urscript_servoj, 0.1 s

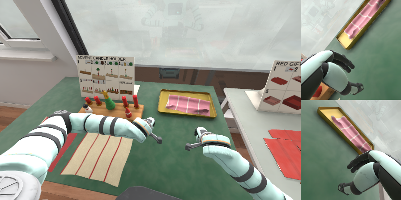R joints 29 31 -41 124 43 -112 92, 437 -116 50, 4 0 -100, 100 1 4, 38, tips 12 14 105, 18 64 106, 3 64 106. L joints 54 48 -69 125 51 -104 119, 436 115 48, 3 0 -100, -100 0 -3, 38, tips 12 -14 104, 18 -65 105, 4 -65 105. Torso joints 223. Base. Head 15 38. Camera 154 23 587, 66 20 -72, 26 -97 -4
servoj([0.5115, 0.5480, -0.7096, 2.1656, 0.7455, -1.9592, 1.6144]) # right
rq_move(135) # right
set_thumb([0.012, 0.014, 0.105]) # right
set_index([0.018, 0.064, 0.106]) # right
set_middle([0.003, 0.064, 0.106]) # right
servoj([0.9438, 0.8436, -1.2098, 2.1771, 0.8924, -1.8069, 2.0787]) # left
rq_move(136) # left
set_thumb([0.012, -0.014, 0.104]) # left
set_index([0.018, -0.065, 0.105]) # left
set_middle([0.004, -0.065, 0.105]) # left
set_torso([0.223])
set_base([0.000, 0.000, 0.0000])
set_head([0.2629, 0.6620])

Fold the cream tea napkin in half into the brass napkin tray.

servoj([0.4975, 0.5389, -0.7192, 2.1739, 0.7392, -1.9742, 1.6238]) # right
set_thumb([0.013, 0.014, 0.105]) # right
set_index([0.018, 0.065, 0.106]) # right
servoj([0.9334, 0.8534, -1.2170, 2.1940, 0.8907, -1.8077, 2.0885]) # left
rq_move(137) # left
set_thumb([0.013, -0.015, 0.104]) # left
set_middle([0.004, -0.064, 0.105]) # left
set_base([0.000, 0.000, -0.0002])
set_head([0.2650, 0.6620])
